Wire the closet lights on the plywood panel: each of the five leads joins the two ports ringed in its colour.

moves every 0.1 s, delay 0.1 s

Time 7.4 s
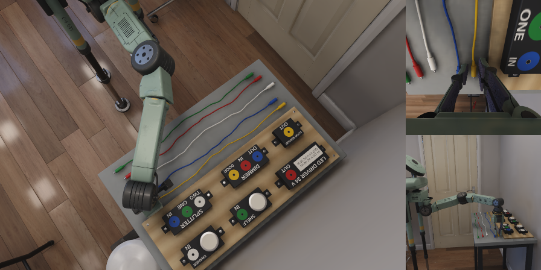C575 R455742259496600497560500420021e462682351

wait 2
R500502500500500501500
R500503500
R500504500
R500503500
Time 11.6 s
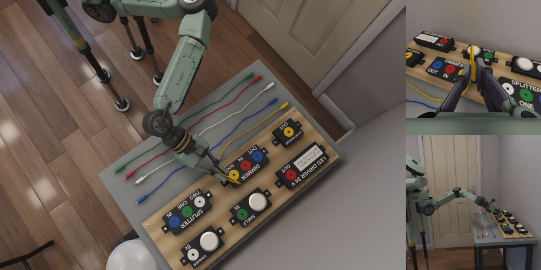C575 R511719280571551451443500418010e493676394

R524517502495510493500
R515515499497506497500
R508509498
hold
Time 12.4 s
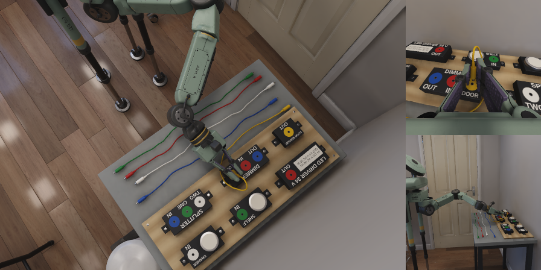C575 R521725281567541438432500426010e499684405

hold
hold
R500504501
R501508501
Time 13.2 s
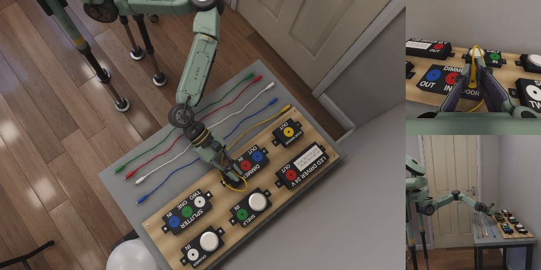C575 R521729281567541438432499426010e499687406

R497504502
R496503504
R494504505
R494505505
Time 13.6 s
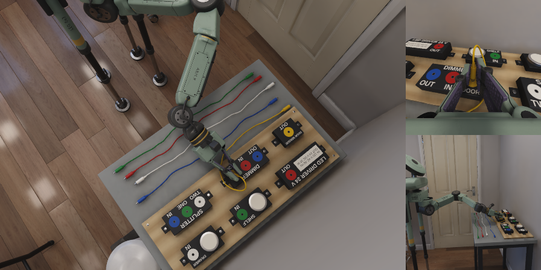C575 R520730281568539437432500426011e500688406

R495508504
R497511502e500500500
R499513501
R499515500
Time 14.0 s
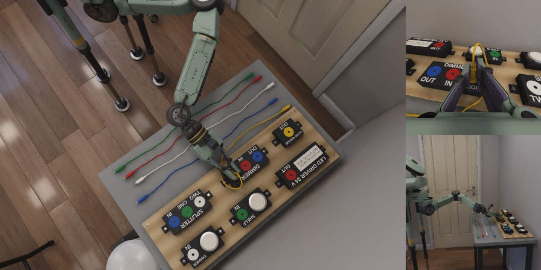C575 R519730283568538437432500426011e500688406

R499513500
R499511500
R499505500
R499498500
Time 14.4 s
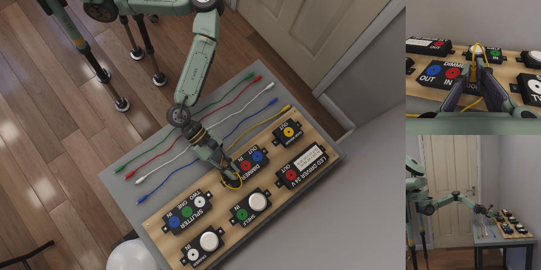C575 R519732283568538437432500426010e500688406

R499497500
hold
hold
R498498501500500500511
hold
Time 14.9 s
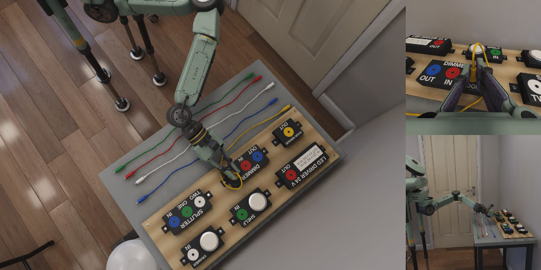C575 R519731283567541438432500426010e500687406

R499499500
hold
hold
R499499501
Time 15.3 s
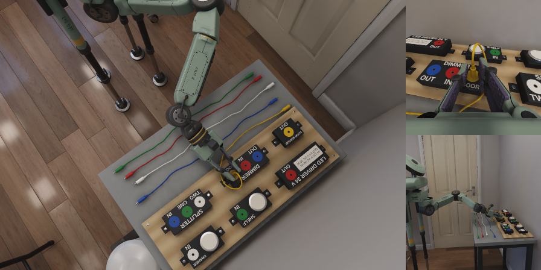C575 R519731283567541438432500426022e500687406

R493493506
R488485512e498486510
R485472518500502500500e497477520
R487461522500506500500e496474532
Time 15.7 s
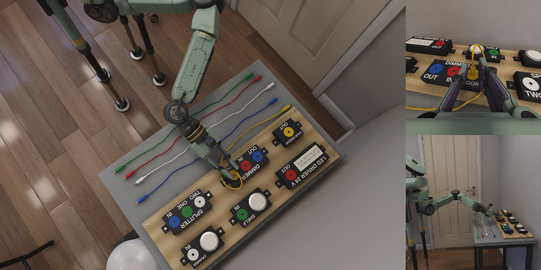C575 R516728285567541438432500426022e499685408

R495457525501517501500e500489557
R504459526502527501500e496493572
R509467523503527502500e488482560
R510477517505522503500e487481540
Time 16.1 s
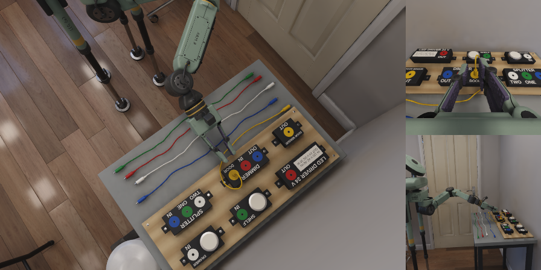C575 R514712295552542426418500443022e498678430

R511483513507519503500e492491524
R513487513507518503500e500509516
R514489514508518503500e508527509
R514493514509520502500e512536501
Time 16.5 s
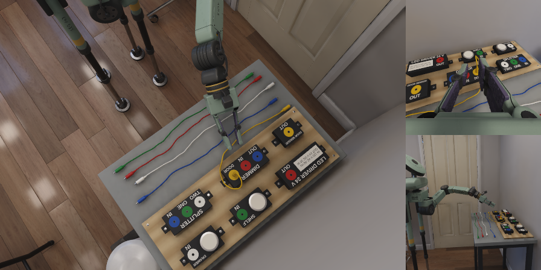C575 R518704302527551418405501469022e495674442

R514496515510522502500e512533491
R518500517513525501500e511525478
R520504519516528499500
R521509519518531497500
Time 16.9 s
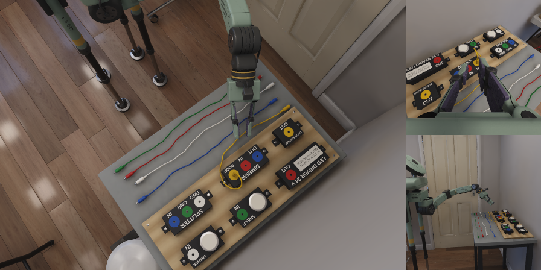C575 R525701309500564423400500501022e500687439

R521512519519531495500
R520516518519530492500
R519519517519529490524
R518523517519528488500
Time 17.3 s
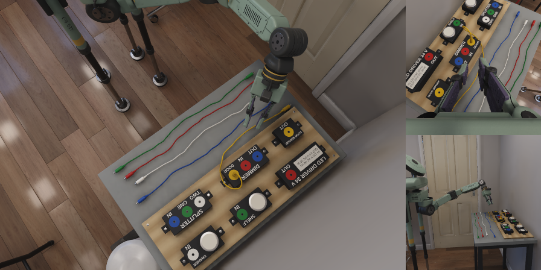C575 R534706317475582448410501544022e501686419

R517527517518526485500
R518533517518523482500
R517538516518517481500
R514541514516509482500
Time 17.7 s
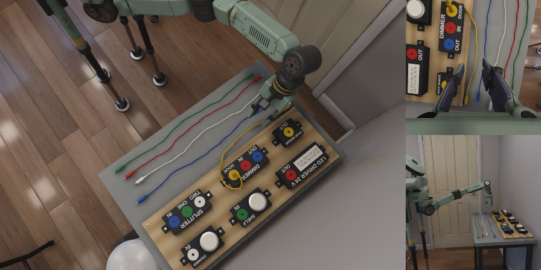C575 R542717324478596480433501575042e498683402

R511538510512502485500
R506530506507500490500
R503521502504500495500
R502512501
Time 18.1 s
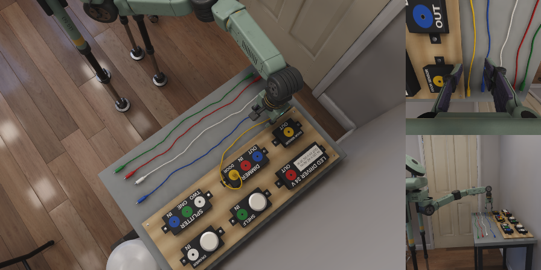C575 R546733328498600498440500580046e499686405

hold
R500501500
hold
hold
R499501500500500500476
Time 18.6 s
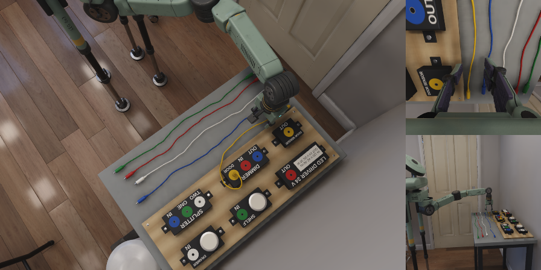C575 R546736329500600500440500580046e499687405

R497506498
R496511496500499499500
R497514496
R498513499
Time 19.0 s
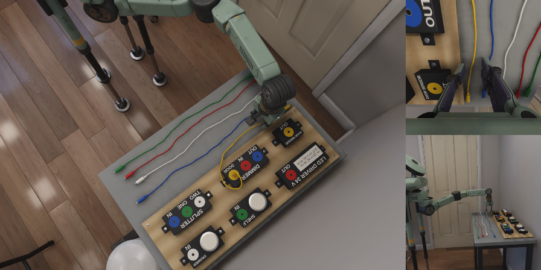C575 R545739327500600500439500579030e500688405

R500510500
R500508500
R500506499
R500504500
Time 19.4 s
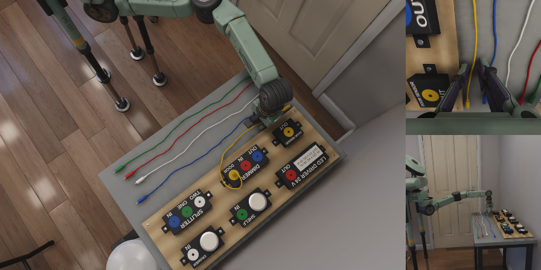C575 R545743327500600500439500579022e500690406

hold
hold
hold
R508500508500500500491
R516500516500501501500
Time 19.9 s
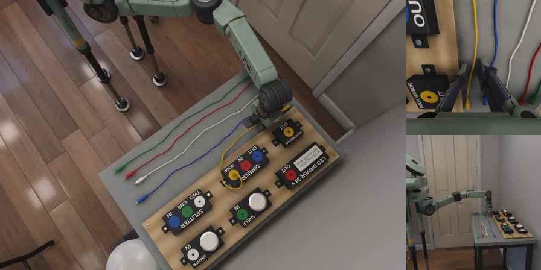C575 R545744327501600500439500579022e500690406

R520500520
R519500518
R520500518
R521500517
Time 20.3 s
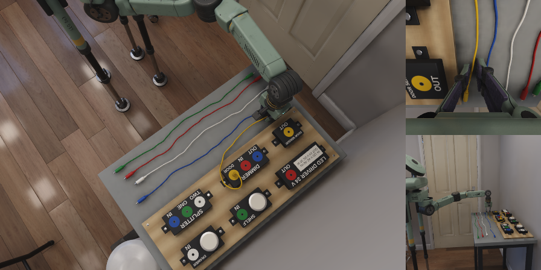C575 R552744335499600500440500580013e501691408

R522500517
R520500514500500499511
R513500507
R507500500
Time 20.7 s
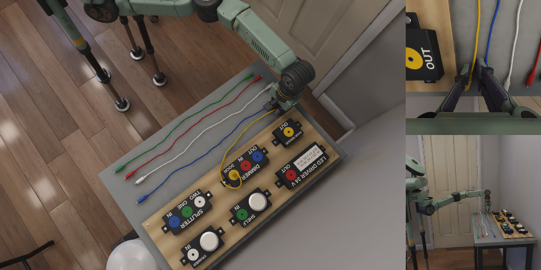C575 R561744342500600500440500580013e501692408

hold
R501500499
hold
hold
hold
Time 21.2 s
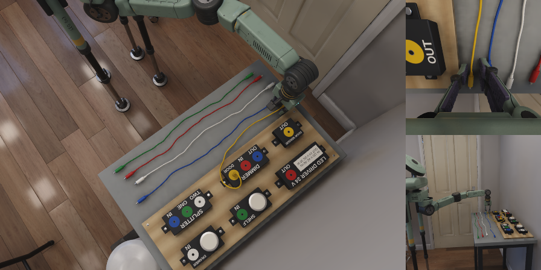C575 R563744341500600500440500580024e501692406

R503500502502499498500
R507499504504499496500
R509499506
R509500506
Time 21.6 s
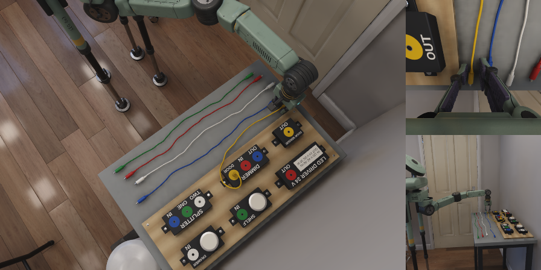C575 R565744342504600503439500579024e500691405

R507501506
R504500503
R502500502
hold
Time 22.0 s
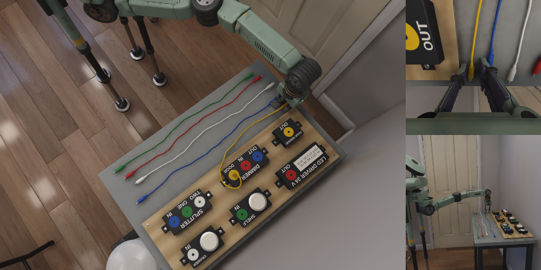C575 R568744344504600503439500579024e500692405

hold
R500500500500500500476
hold
hold
hold
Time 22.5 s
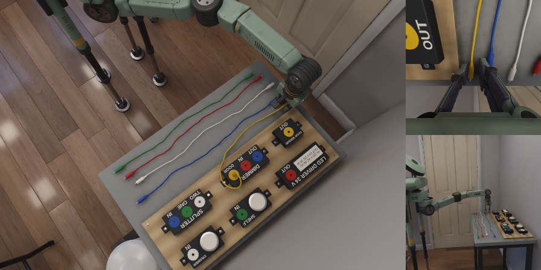C575 R568744345504600503439500579020e500692405

hold
hold
hold
hold
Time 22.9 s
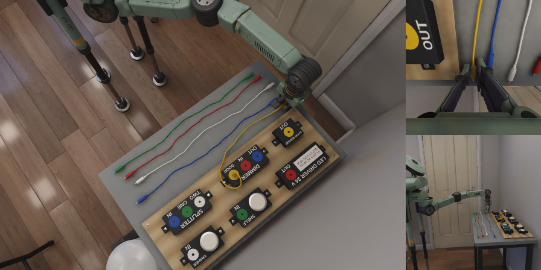C575 R568744345504600503439500579011e500692404

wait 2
R500490500500498500500
R499480500500495500500
R497472500499487500500
R496471499498478501500
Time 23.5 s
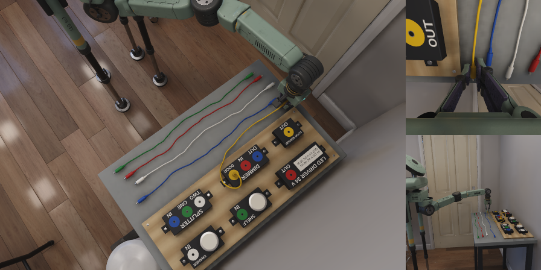C575 R568740345504600503436500577011e500690404

R495470499494473505500
R494471498488470508500
R494474498483470509500
R494478496481471507500
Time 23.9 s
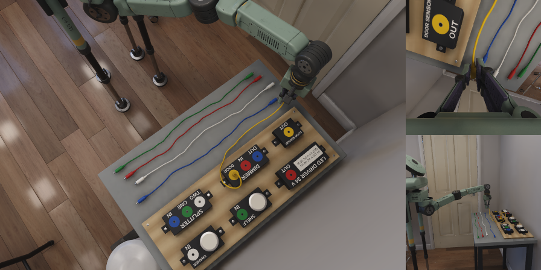C575 R565727344497600494412501548011e499685404

R494481492480472506500
R495484488478472504500
R497489484477472502500
R499494481476474499500
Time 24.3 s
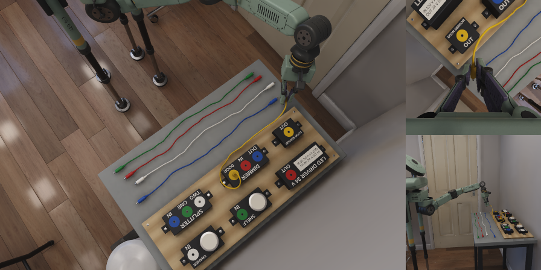C575 R563719341498594465400501508011e501685422

R501500478475474496500
R504505478475475494500
R505509476474478492500
R506511476475483490500
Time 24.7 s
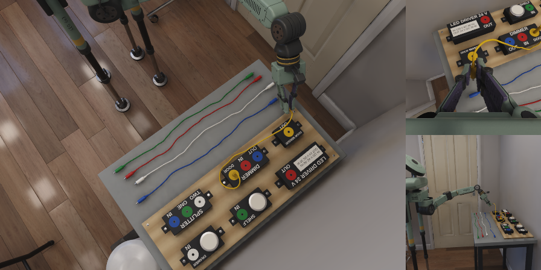C575 R564718332521576438405501469011e500691442

R506513475477491490500
R506514477481498490500
R507515481487500492500
R506512485492500495500e502517495
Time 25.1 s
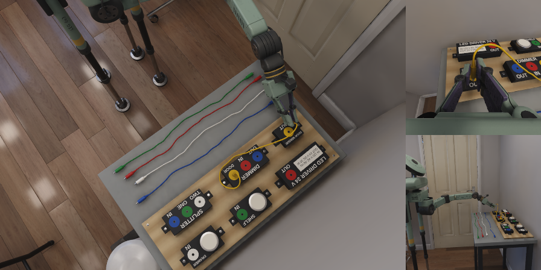C575 R567723322540549422411500454011e499702449

R504508491496500498500e502509495
R502503496e501503497
Re501501499
hold
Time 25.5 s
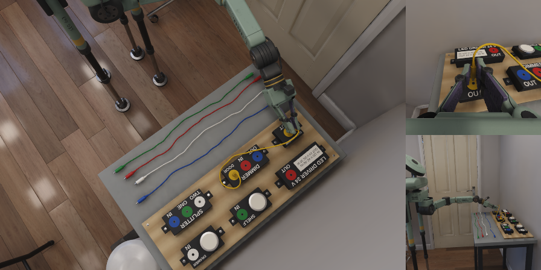C575 R569727318542541419411500454011e500707447

hold
hold
R499505499
R499509499
R500510499
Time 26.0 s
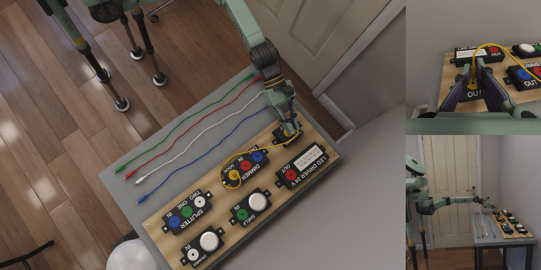C575 R568728318542541419411500454011e500707447

R500508500
R500506500
R500505501
R499503503
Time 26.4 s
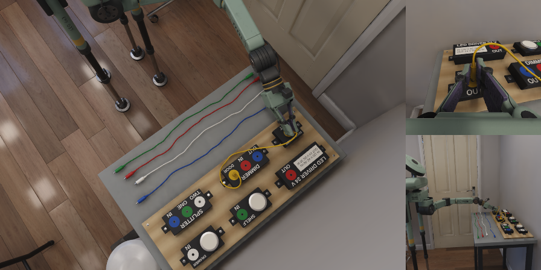C575 R568731318542541419411500454011e500709447

R497503505
R496503506
R496504507
R497508505
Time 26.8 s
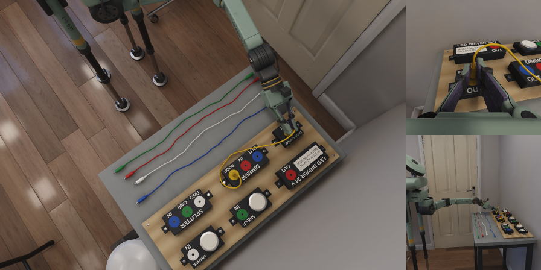C575 R568731319542539418411501454011e500710449

R498512503
R499515501
R500517500
hold
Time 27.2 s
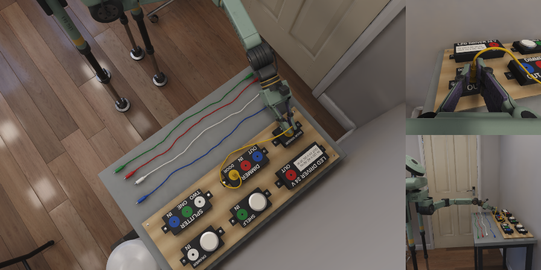C575 R567732320543538418411501454011e499711450

hold
R499505500
R499499500
R499498500
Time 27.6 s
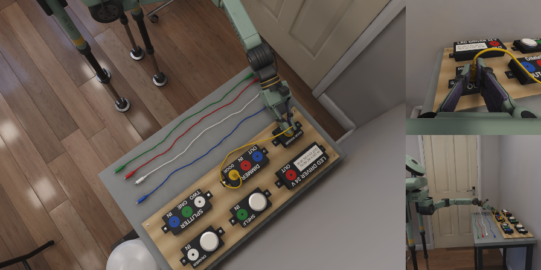C575 R567733320542539419411500454011e499712450

hold
hold
R499499500500500500511
hold
hold
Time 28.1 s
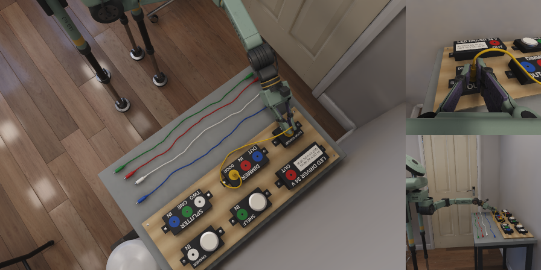C575 R567733320542541419411500454011e499711450

hold
R500501501
R500500502
R496494508
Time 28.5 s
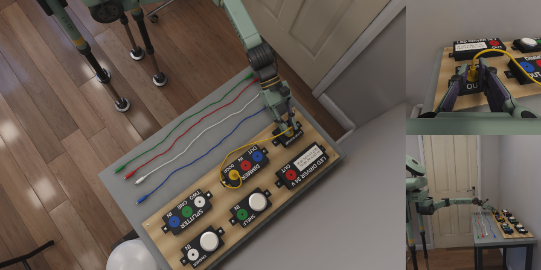C575 R567733320542541419411500454022e499711450

R492486515
R488475523499502500500
R487468527500504501500
R491471523502511501500
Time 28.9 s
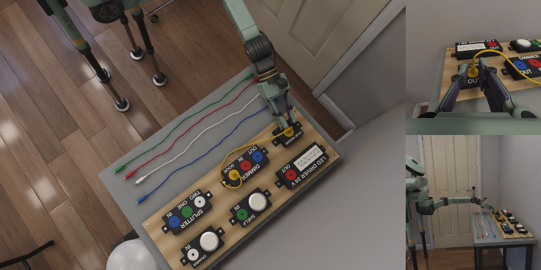C575 R564727326542540418411500455022e497708456

R494476517503518501500e499514502
R495480515503522501500
R494480515508526502500
R494480515514529502500
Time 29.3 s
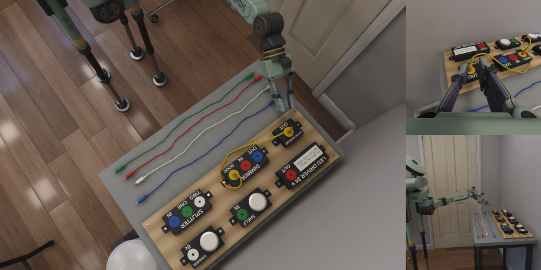C575 R561716335523544413403500475022e496711459

R493482515518530500500
R493486517520530499500
R493494517520528497500
R494501517521529494500
